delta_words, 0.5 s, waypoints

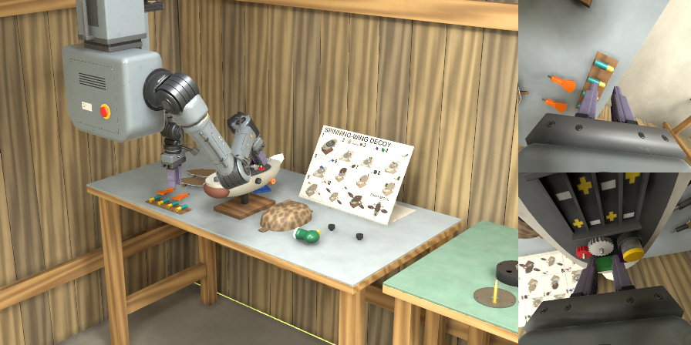R -6 966 2848, 37 83 42, -74 -1 67, 29. L -329 1028 2781, 0 100 0, -45 0 -89, 27. Base. Camera 1941, 0 34 94, 100 1 0

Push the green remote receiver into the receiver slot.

R right 1 up 4 tipnear 1 close 29 L right 0 B500500500
